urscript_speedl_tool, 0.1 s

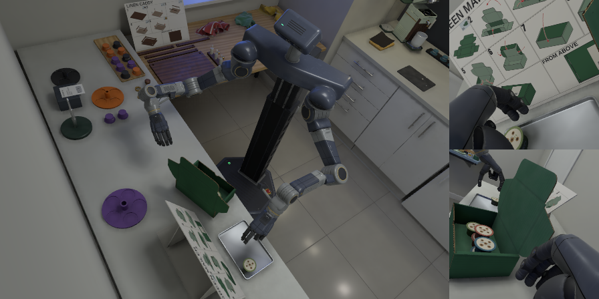R -72 1179 919, 34 91 -24, 27 -34 -90, 24, tips 15 27 124, 21 67 125, 5 66 125, -13 67 122, -28 69 109. L 315 1218 503, -9 99 -10, 67 13 73, 76, tips 15 -1 125, 24 -92 126, 6 -92 125, -10 -40 66, -21 -39 60. Base. Camera 1334, 13 79 60, 99 -16 0

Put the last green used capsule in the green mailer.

speedl(in_tool([0.000, 0.000, 0.000, 0.00, 0.00, 0.00]), a=5) # right
rq_move(192) # right
set_thumb([0.000, 0.000, 0.000]) # right
set_index([0.000, 0.000, 0.000]) # right
set_middle([0.000, 0.000, 0.000]) # right
set_ring([0.000, 0.000, 0.000]) # right
set_little([0.000, 0.000, 0.000]) # right
speedl(in_tool([-0.148, -0.141, 0.052, 0.01, -0.02, -0.17]), a=5) # left
rq_move(55) # left
set_thumb([0.000, 0.000, 0.000]) # left
set_index([0.000, 0.000, 0.000]) # left
set_middle([0.000, 0.000, 0.000]) # left
set_ring([0.000, 0.000, 0.000]) # left
set_little([0.000, 0.000, 0.000]) # left
set_base([0.000, 0.000, 0.00])
